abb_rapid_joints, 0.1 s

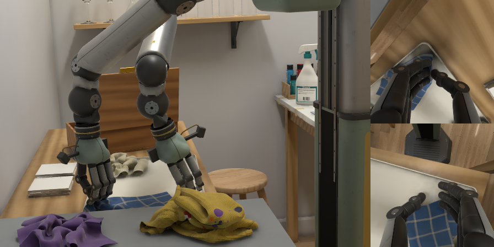R joints 67 -22 -127 46 -63 19 64, 374 105 41, -32 -6 -95, -17 99 0, 25, tips 0 -23 145, 23 21 147, 0 20 147, -23 21 147. L joints 72 1 -125 42 -53 12 -92, 604 105 45, -1 1 -100, 61 -79 -1, 0, tips 0 6 143, 23 -10 147, 0 -11 146, -23 -10 147. Torso joints 875. Base. Camera 666 1471 511, -21 -95 -22, -97 22 -5
T_ROB_R: MoveAbsJ [66.8,-21.7,-127.2,46.1,-63.3,19.4,64.3], vmax, fine, tool0;
T_ROB_R: g_MoveTo 25.5;
T_ROB_R: Set_thumb [0.0,-22.7,144.9];
T_ROB_R: Set_index [23.0,20.8,146.7];
T_ROB_R: Set_middle [0.0,20.4,146.7];
T_ROB_R: Set_ring [-23.0,20.7,146.7];
T_ROB_L: MoveAbsJ [72.5,1.4,-125.4,41.9,-52.9,12.2,-92.0], vmax, fine, tool0;
T_ROB_L: g_MoveTo 0.0;
T_ROB_L: Set_thumb [0.0,5.5,142.5];
T_ROB_L: Set_index [23.0,-10.3,146.7];
T_ROB_L: Set_middle [0.0,-10.9,145.6];
T_ROB_L: Set_ring [-23.0,-10.0,147.0];
Set_torso [874.9];
Set_base [0.0,0.0,0.0];

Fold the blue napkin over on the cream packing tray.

T_ROB_R: MoveAbsJ [68.6,-20.3,-125.2,49.7,-64.3,18.3,65.5], vmax, fine, tool0;
T_ROB_R: g_MoveTo 25.8;
T_ROB_R: Set_thumb [0.0,-22.7,145.3];
T_ROB_R: Set_index [23.0,20.1,146.7];
T_ROB_R: Set_middle [0.0,20.8,146.8];
T_ROB_R: Set_ring [-23.0,19.9,146.7];
T_ROB_L: MoveAbsJ [74.3,2.8,-124.5,45.4,-53.9,11.3,-91.1], vmax, fine, tool0;
T_ROB_L: g_MoveTo 0.5;
T_ROB_L: Set_thumb [0.0,-0.9,139.3];
T_ROB_L: Set_index [23.0,-10.0,146.6];
T_ROB_L: Set_middle [0.0,-1.6,141.6];
T_ROB_L: Set_ring [-23.0,-9.9,147.0];
Set_torso [862.3];
